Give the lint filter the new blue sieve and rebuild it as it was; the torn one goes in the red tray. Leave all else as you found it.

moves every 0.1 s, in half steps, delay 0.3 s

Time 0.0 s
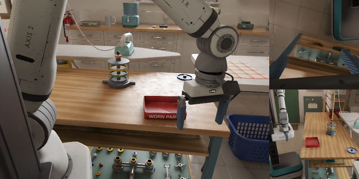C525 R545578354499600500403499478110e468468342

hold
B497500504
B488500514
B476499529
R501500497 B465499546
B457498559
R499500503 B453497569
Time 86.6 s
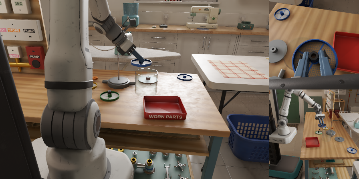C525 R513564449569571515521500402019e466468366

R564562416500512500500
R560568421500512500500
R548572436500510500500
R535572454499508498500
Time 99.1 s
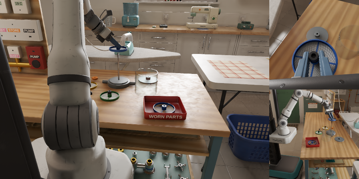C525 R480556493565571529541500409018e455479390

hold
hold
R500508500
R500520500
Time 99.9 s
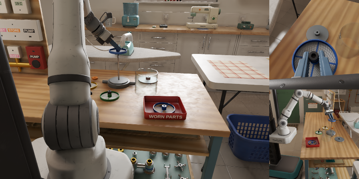C525 R480559493564571529541500409018e455480391

R500522500
R500518500
R500510500
hold
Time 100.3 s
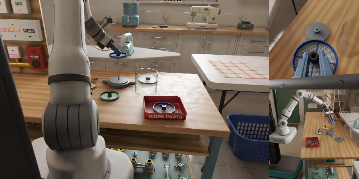C525 R480564493564571529541500409018e455481393

hold
hold
R500510500
R499522498
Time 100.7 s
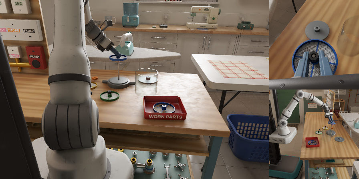C525 R480567493564571529541500409018e455482394

R499536498
R500544500
R500560500
R500572500
R498580501
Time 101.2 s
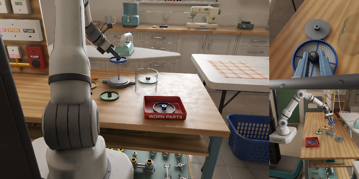C525 R480571492565571529541500409018e454483395

R500580500
R500572500
R500558500
R500538500
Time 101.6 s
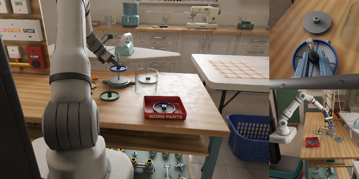C525 R480585492565571529541500409018e454488401

R500524500
R500510500
R500504500500500500520
hold
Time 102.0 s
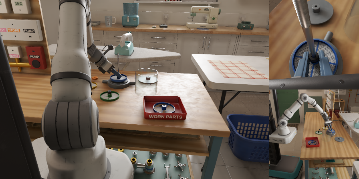C525 R480597492564571529541500409018e453493407

hold
hold
hold
hold
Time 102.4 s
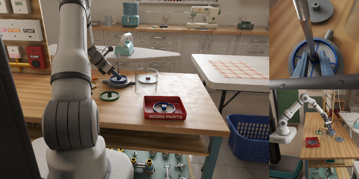C525 R480598492565571529541500409031e453494408

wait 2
R482480492
R463460481
R446444467
R442446454
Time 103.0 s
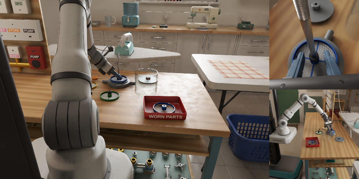C525 R479598492564571529541500409038e452493407

R446462429
R455482406
R466502393500500500500
R476516391
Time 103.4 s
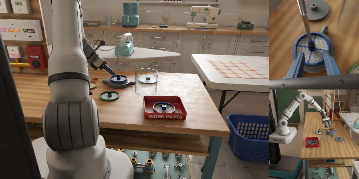C525 R468588483564571529541500409038e448485397

R482528390
R489532395
R498534420
R509532448
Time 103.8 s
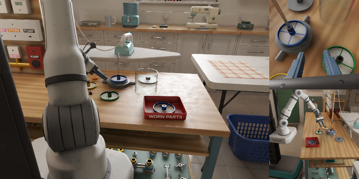C525 R463589463565571529541500409038e446479388

R509522475
hold
hold
hold
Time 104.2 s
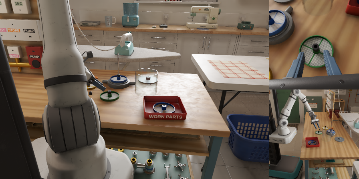C525 R464595449565571529541500409038e445476383

hold
hold
R518520508
R534540516
R543548520
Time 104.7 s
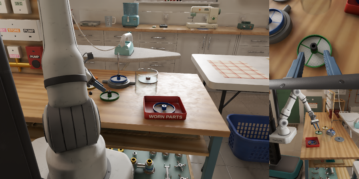C525 R464596448565571529541500409038e445477383

R536540517
R523522508
hold
hold
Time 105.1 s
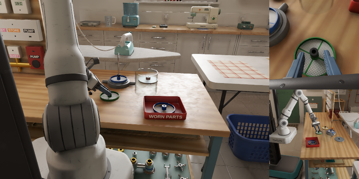C525 R471604451565571528541500409038e447481391

R499500498500498500462
R500500500
R500500500500500500500
hold
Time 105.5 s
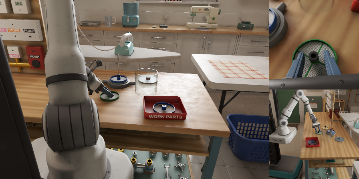C525 R472605452564571529541500409038e447481392

hold
hold
hold
hold
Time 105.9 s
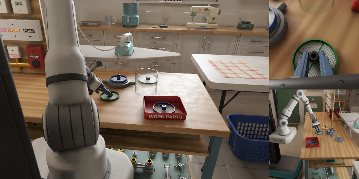C525 R472605452564571529541500409019e447481392

R500482500
R500460500
R500434500
R501416502
R503400510
R505392518
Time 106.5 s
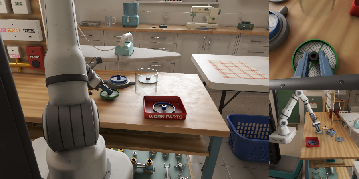C525 R472600452564571529541500409019e448480389

R507392530
R510398540
R513406554
R516414568
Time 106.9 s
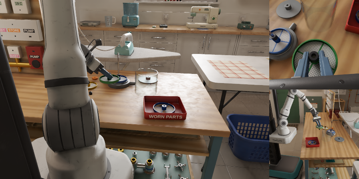C525 R472580455564571529541500409019e452472376

R518426581
R519438587
R520452593
R520466593
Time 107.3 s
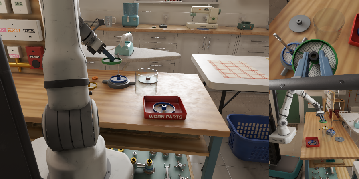C525 R475560469564571529541500409019e455471374

R518488581
R513506563
R509520538
R503526519
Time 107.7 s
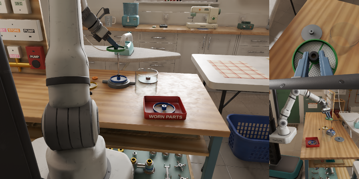C525 R479553486564571529541500409019e455474382

R502518504
R500506500
hold
hold
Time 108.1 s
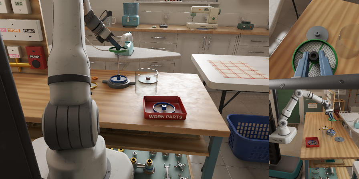C525 R480557493564571529541500409019e455479390

R499510498
R499520498
R499526498
R500528500
R500528500
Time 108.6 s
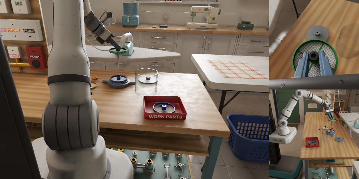C525 R480559492564571529541500409019e455480391

R500528500
R500522500
R500518500
R500510500
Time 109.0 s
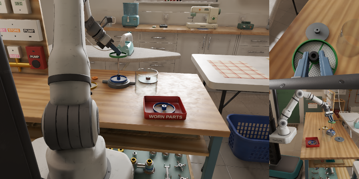C525 R480565492564571529541500409019e455481393

hold
hold
R500510500
R500522500
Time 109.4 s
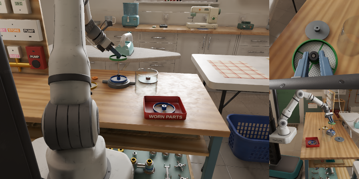C525 R480567492564571529541500409019e455482394

R500536500
R498544501
R500558500
R500568500
R500566500
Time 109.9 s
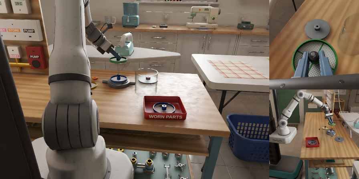C525 R480571492564571529541500409019e455483395

R500558500
R500542500
R500526500
hold
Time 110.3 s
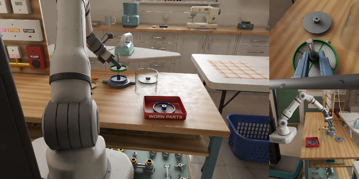C525 R480584492564571529541500409019e454487401

R499504498500500500519
R500502500
hold
hold
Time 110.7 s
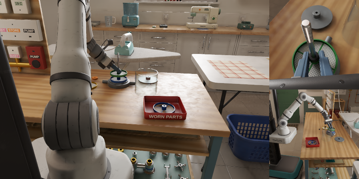C525 R480590492564571529541500409019e453490404

hold
hold
hold
hold
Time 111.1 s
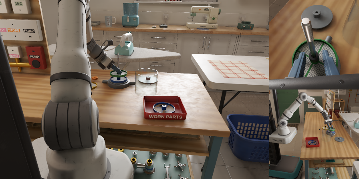C525 R480590492564571529541500409038e453490404

R482480492
R461460482
R439452474
R425464474
R409490474
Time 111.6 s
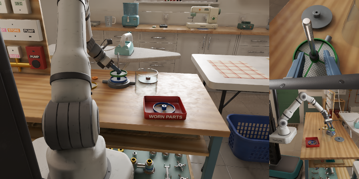C525 R478588492564571529541500409038e453489403

R393510473
R387526471
R387534474
R392540476
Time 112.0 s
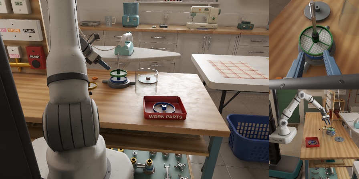C525 R459583485564571529541500409038e444486397

R398544479
R423544487
R453540493
R480524497
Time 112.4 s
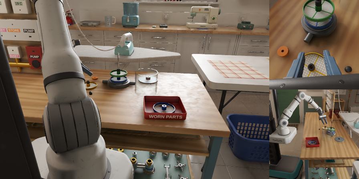C525 R439589481565570529541500409038e435489398

hold
R500500500
hold
hold
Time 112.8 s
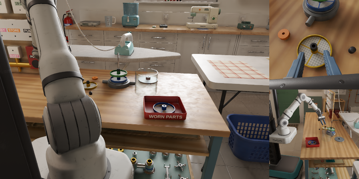C525 R431596479565570529541500409038e428494400

hold
R518518508
R535538515
R542546519
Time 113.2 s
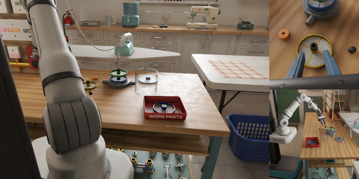C525 R431596479565571529541500409038e428494400

R535538515
R521522509
R509510504
hold
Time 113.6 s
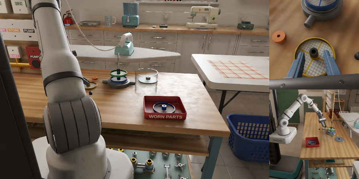C525 R437603482565571529541500409038e429497404

hold
R500500500500500500462
hold
hold
hold
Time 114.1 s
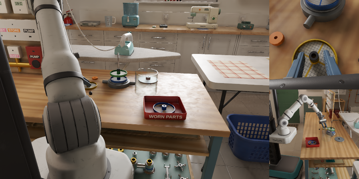C525 R439605483565571529541500409038e430499406

hold
hold
hold
hold
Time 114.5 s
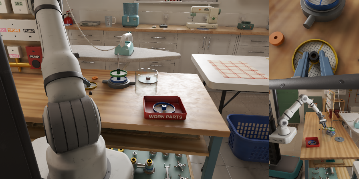C525 R439605483565571529541500409019e430499406

R500480500
R500460500
R502432499
R504414498
R510398502
R520392503
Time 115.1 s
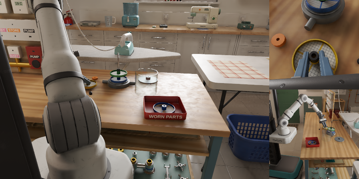C525 R439602483565571529541500409019e431497404

R533394507
R545398508
R560406511
R571414514
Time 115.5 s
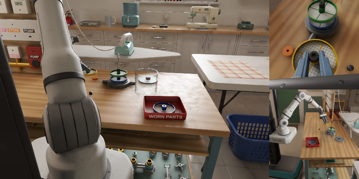C525 R441582484564571529541500409019e435488397

R584428517
R590438520
R595452522
R595466522
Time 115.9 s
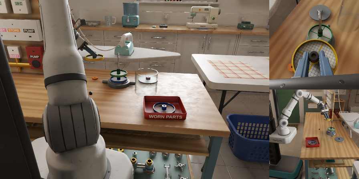C525 R452563486564571529541500409019e444481390

R584488517
R566506513
R539522509
R517526507
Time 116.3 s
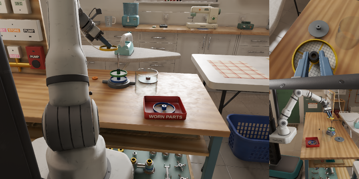C525 R473553491564571529541500409019e454478388

R505518502
hold
hold
hold
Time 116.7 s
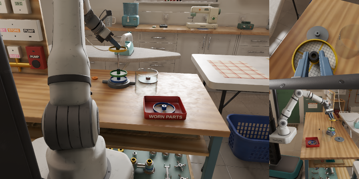C525 R480556493564571529541500409019e455479390

R499510498
R499520498
R499526498
R500526500
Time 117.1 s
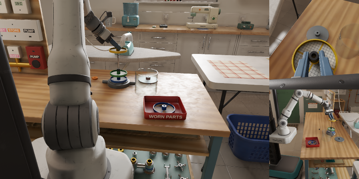C525 R480558493564571529541500409019e455479391

R500528500
R500528500
R500524500
R500518500
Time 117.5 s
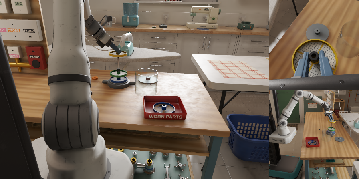C525 R480562492564571529541500409019e455480392

hold
hold
hold
R500510500
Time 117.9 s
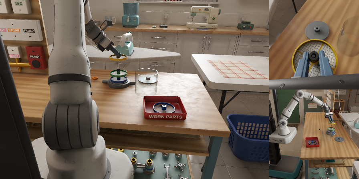C525 R480567492564571529541500409019e455482394

R498522501
R498536501
R500544500
R500550500
R500548500
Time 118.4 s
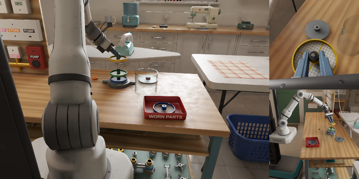C525 R480569493564571529541500409019e455482395

R500534500
R500522500
R500510500
R500504500500500500519
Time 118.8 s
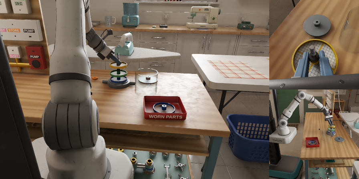C525 R480579493564571529541500409019e454485399

hold
hold
hold
hold
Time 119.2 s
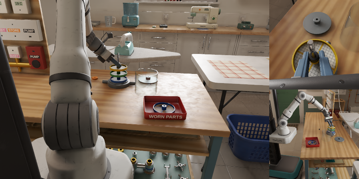C525 R480581493565571529541500409019e454486400

hold
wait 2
R481478490
R462458479500500500490
R451444463498500505500
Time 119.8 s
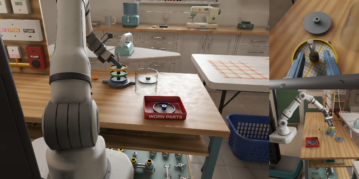C525 R480582493564571529541500409038e454486400

R459448449495500512500
R492460430491500521500
R526474416487500527500
R560486414486500533500
